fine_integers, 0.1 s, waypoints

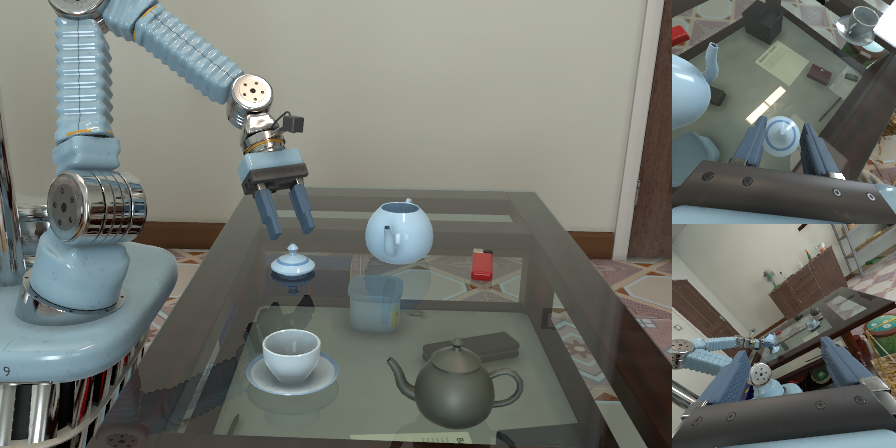R 395 -111 305, -10 99 -7, 91 7 -42, 94. L 67 505 69, 54 35 -77, 55 -84 0, 46. Camera 1102 623 419, -95 -5 -31, -5 100 1
39464,-11070,30526,-13827,-9893,-7824,9400,6744,50526,6935,-26629,-7934,-9690,4566

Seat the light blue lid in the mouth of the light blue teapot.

39470,-11028,30544,-13827,-9898,-7828,9400,7315,50938,4872,-26599,-8100,-9737,4566
